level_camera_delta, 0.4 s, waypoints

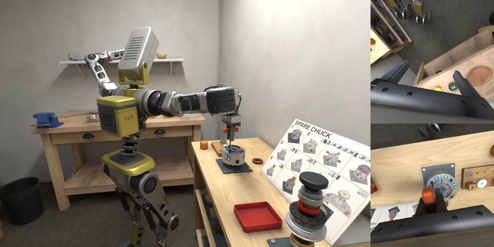R 212 338 877, 3 100 1, -21 0 98, 15. L -320 98 1386, 0 100 0, -78 0 62, 110. Base. Camera 509, -1 28 96, 100 3 0

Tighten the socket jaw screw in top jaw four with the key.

R499490501500390501485 L500500500 B500500500
